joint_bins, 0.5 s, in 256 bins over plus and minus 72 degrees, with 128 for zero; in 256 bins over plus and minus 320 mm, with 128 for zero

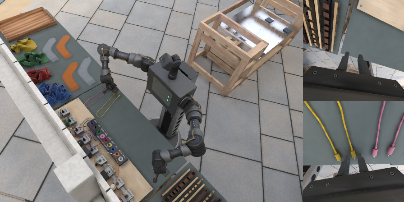R joints 95 63 -132 124 -69 -8 -49, 289 -438 34, -25 -8 -97, 30 -95 0, 24. L joints 124 42 -141 90 -79 40 -45, 465 430 243, -34 -6 -94, 17 -99 0, 27. Torso joints 775. Base. Camera 923 640 1745, -41 -38 -83, -77 63 9

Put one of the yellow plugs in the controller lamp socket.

120 128 133 124 129 125 126 56 128 128 128 128 128 128 128 64 128 128 128 128
